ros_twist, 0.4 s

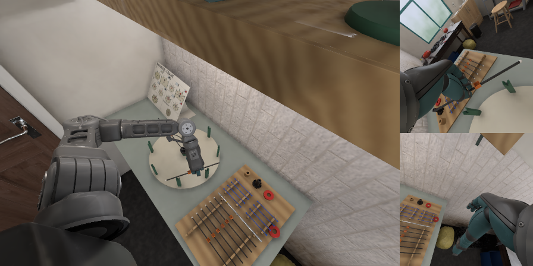R 361 -49 1301, 0 0 -100, 100 0 0, 96, tips 15 -12 123, 21 106 124, 4 106 125, -13 107 122. L 305 384 950, 12 -2 -99, 12 99 0, 0, tips 15 -37 124, 23 -52 126, 6 -52 125, -10 -43 55. Base. Camera 190 70 1640, 25 58 -78, 92 -40 0

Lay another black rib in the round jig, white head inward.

right_twist: {linear: {x: 0.000, y: 0.000, z: 0.000}, angular: {x: 0.00, y: 0.00, z: 0.00}}
right_gripper: {position: 0.096}
right_thumb: {thumb_x: 0.000, thumb_y: 0.000, thumb_z: 0.000}
right_index: {index_x: 0.000, index_y: 0.000, index_z: 0.000}
right_middle: {middle_x: 0.000, middle_y: 0.000, middle_z: 0.000}
right_ring: {ring_x: 0.000, ring_y: 0.000, ring_z: 0.000}
left_twist: {linear: {x: 0.060, y: 0.260, z: -0.013}, angular: {x: 0.01, y: -0.09, z: 0.96}}
left_gripper: {position: 0.000}
left_thumb: {thumb_x: 0.000, thumb_y: 0.000, thumb_z: 0.000}
left_index: {index_x: 0.000, index_y: 0.000, index_z: 0.000}
left_middle: {middle_x: 0.001, middle_y: -0.002, middle_z: 0.004}
left_ring: {ring_x: 0.000, ring_y: 0.000, ring_z: 0.000}
cmd_vel: {linear: {x: 0.000, y: 0.000}, angular: {z: 0.000}}
